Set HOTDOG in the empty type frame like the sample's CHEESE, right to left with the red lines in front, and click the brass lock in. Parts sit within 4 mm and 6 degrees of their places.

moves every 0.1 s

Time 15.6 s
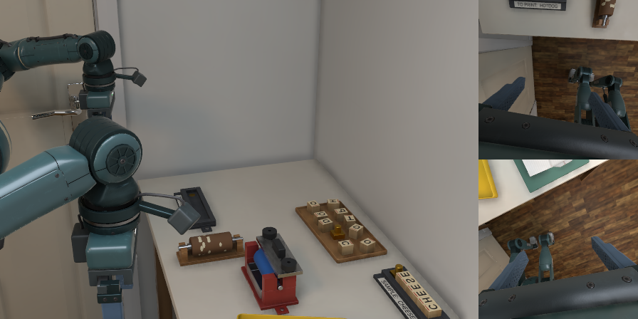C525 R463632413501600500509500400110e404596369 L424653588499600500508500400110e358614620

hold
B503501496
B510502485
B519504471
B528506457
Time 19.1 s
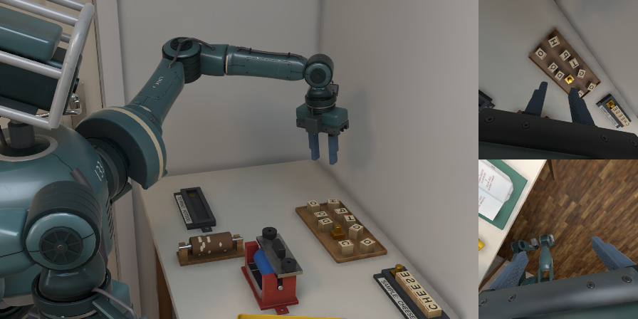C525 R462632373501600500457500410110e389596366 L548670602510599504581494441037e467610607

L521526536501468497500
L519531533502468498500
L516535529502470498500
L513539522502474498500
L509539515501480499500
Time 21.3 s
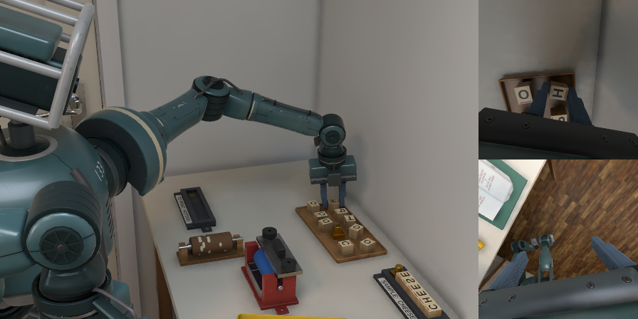C525 R462632373501600500457500410110e389596366 L557709619508599514600492500028e481632605

hold
L500499500
L500493500
L499486500
L494475499500503500500
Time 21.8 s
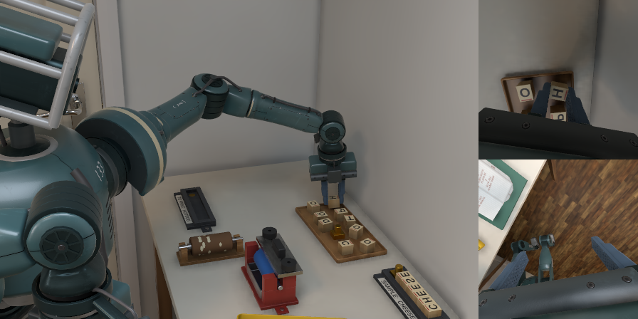C525 R462632373501600500457500410110e389596366 L556706619508599514600491500027e480630605

L486469497500508500500
L477474496500519500500
L469485494500530501500
L465494494501536502500
L465498495501537502500
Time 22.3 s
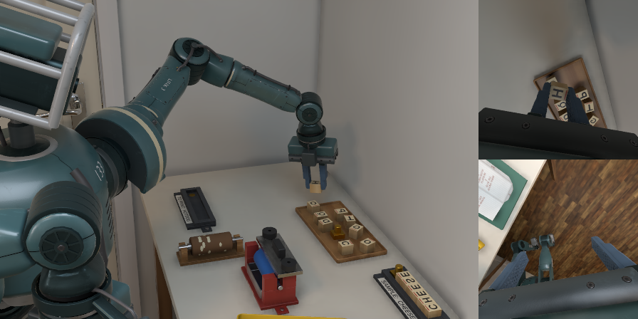C525 R462632373501600500457500410110e389596366 L545695617512599511594492466027e468609606

L466499495501537501500
L467500495501538501500
L467500494501538501500
L467500494501538501500
L466500495502538501500
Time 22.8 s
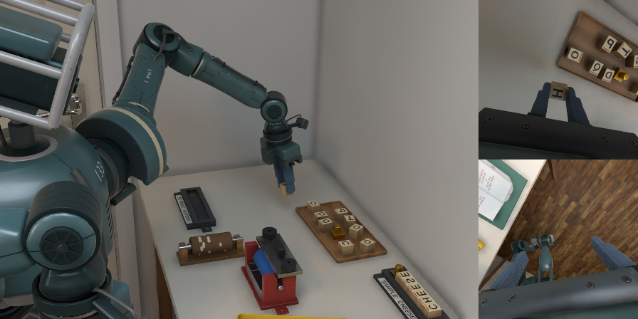C525 R462632373501600500457500410110e389596366 L525695613516599501542494410027e451602607

L465501495502538501500
L466501495502538501500
L466500494502538501500
L465500494502538501500
L465500495501538500500
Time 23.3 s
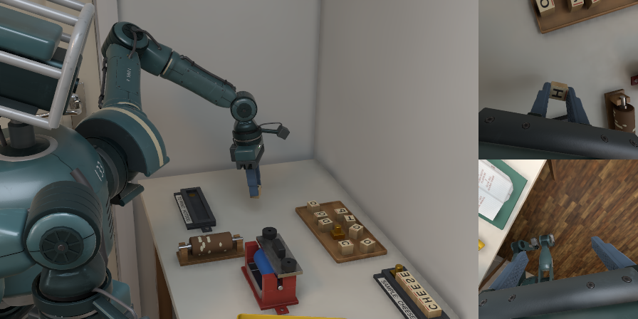C525 R462632373501600500457500410110e389596366 L506695610513599494472497404027e434602607

L466500495501538500500
L466501495502538500500
L465501495502538500500
L466501495501536499500
L472503496500529499500e481499492
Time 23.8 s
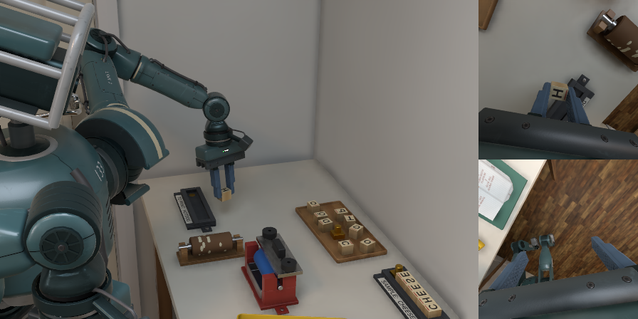C525 R462632373501600500457500410110e389596366 L487695607507599488416499445027e417604604

L479504497500521500500e503475489
L482504497500518500500e528451483
L483508498501513500500e529459486
L484514499501508500500e513487495
L489516499500505500500e503502502
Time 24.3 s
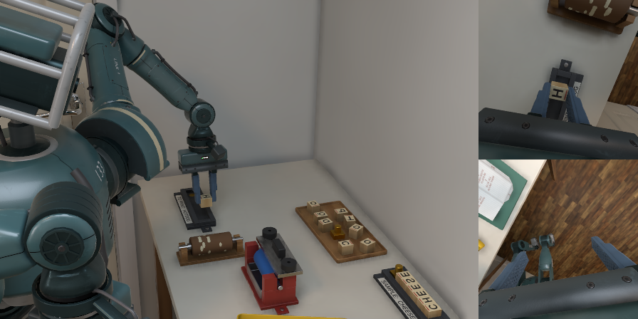C525 R462632373501600500457500410110e389596366 L476699605503599487404500472027e425590598

L496512500
L500507500
L500503500
hold
hold
hold
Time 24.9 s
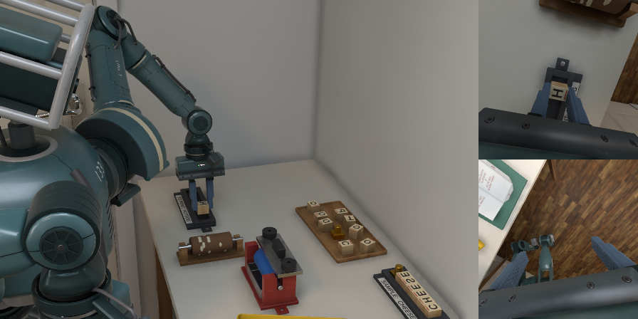C525 R462632373501600500457500410110e389596366 L475703605503599486403500474027e425592599

L501500498
L501501496
L501502495
L501502495500500499500
L501502494
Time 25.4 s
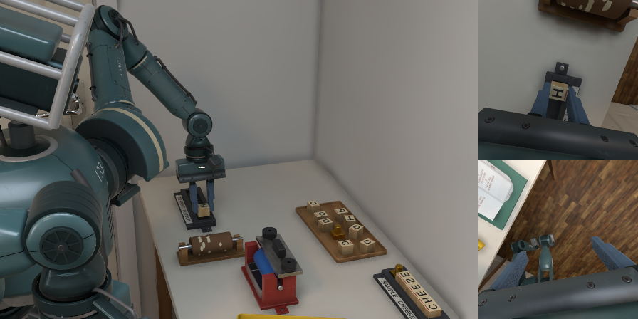C525 R462632373501600500457500410110e389596366 L476704603504599486403500474027e426591599

L501502495
L502502495
L501501494
L501502495
L501504498
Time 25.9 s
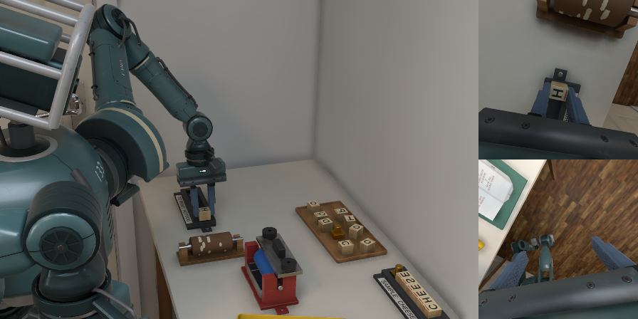C525 R462632373501600500457500410110e389596366 L476705600504599487403501474027e428591599

L500506500
L500505500501500500500
L500500500500500500500
hold
L500500501500500500500
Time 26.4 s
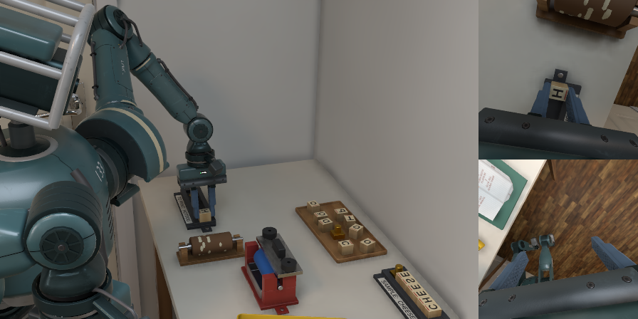C525 R462632373501600500457500410110e389596366 L476705600504599486403500474027e429591600

hold
hold
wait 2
L500499498
L500497496501500500500
L500498496
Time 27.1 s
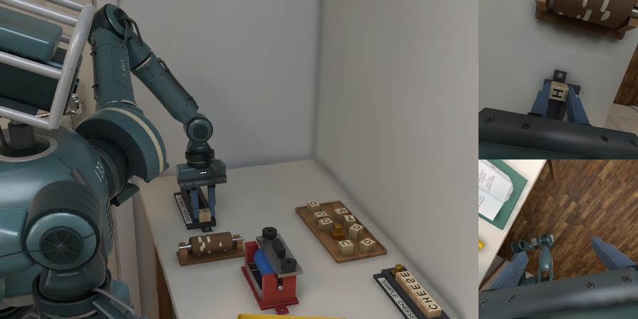C525 R462632373501600500457500410110e389596366 L476705599504599487403501474027e429590599

L500502497
L501505499
L501506499
L500500500
hold
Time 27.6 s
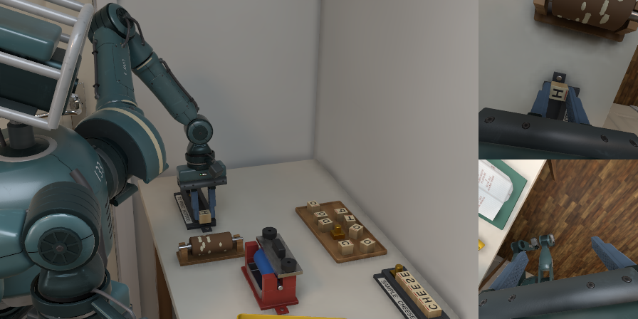C525 R462632373501600500457500410110e389596366 L476705599504599488403500474027e430590600

hold
hold
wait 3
L501499498
L502498496500500499500
L502498495
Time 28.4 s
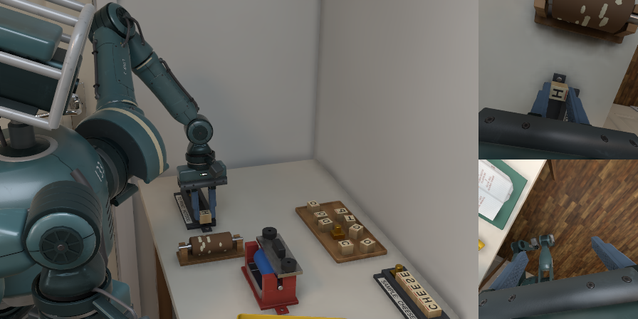C525 R462632373501600500457500410110e389596366 L477705598504599488403501474027e430590599

L501501497
L501504498
L501505499500499500500
L501506499
L500500500500500500500
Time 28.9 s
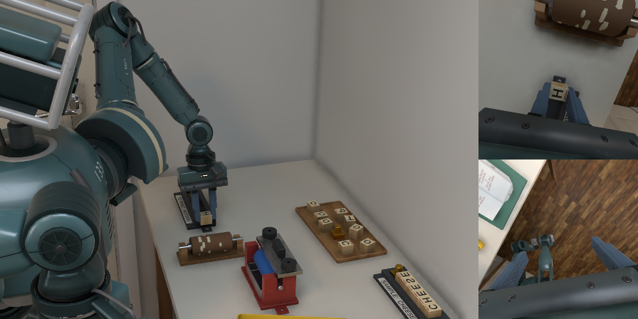C525 R462632373501600500457500410110e389596366 L477705597504599488404501473027e431589599

hold
hold
hold
hold
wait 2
L501499500
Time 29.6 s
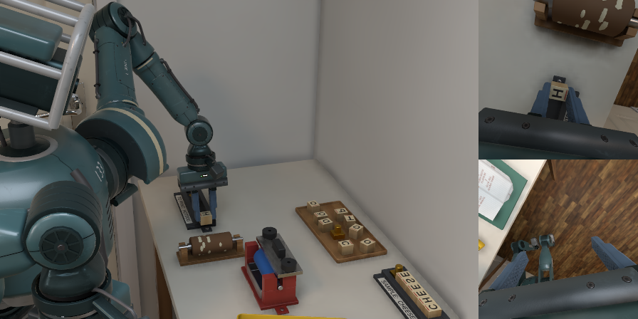C525 R462632373501600500457500410110e389596366 L477705597505599488404501474027e431589599

L500498500
L499498501
L499499503
L499500505
L499500506
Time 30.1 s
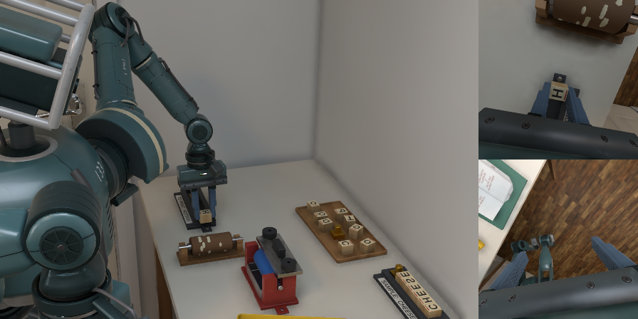C525 R462632373501600500457500410110e389596366 L477705598505599488404501474027e430590599

L499500506
L498500506
L498500506
L499500506
L499500505
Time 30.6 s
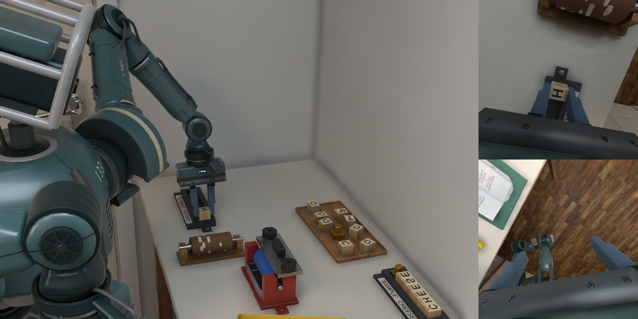C525 R462632373501600500457500410110e389596366 L476705602505599488404501474027e428591599

L498500505
L498500506
L499500505
L500502503
L500505501
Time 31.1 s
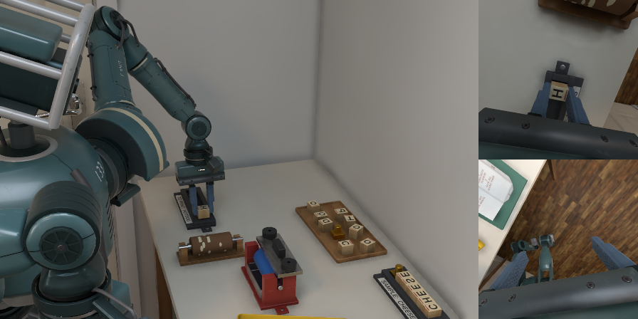C525 R462632373501600500457500410110e389596366 L475705604504599488404501474027e427592600

L500506499
L501505499
L500504499
L500503499
hold
